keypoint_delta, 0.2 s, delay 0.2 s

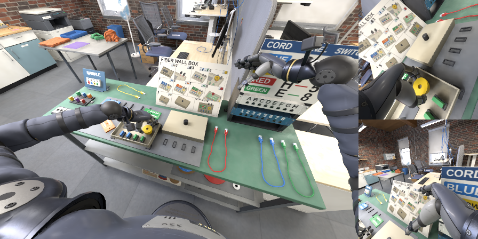R 225 230 422, -71 65 27, 9 -30 95, 96, tips 15 -12 123, 21 106 124, 4 106 125, -13 107 122, -28 104 102. L -171 516 382, 0 100 0, -73 0 -68, 44, tips 15 -16 124, 24 -76 125, 7 -76 125, -10 -40 59, -21 -40 54. Base. Camera 562, 0 76 65, 100 0 0

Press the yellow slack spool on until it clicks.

R500500500 L500502499511500510489500491t502479496i499511498m500511497r499499498l500498497 B500500500
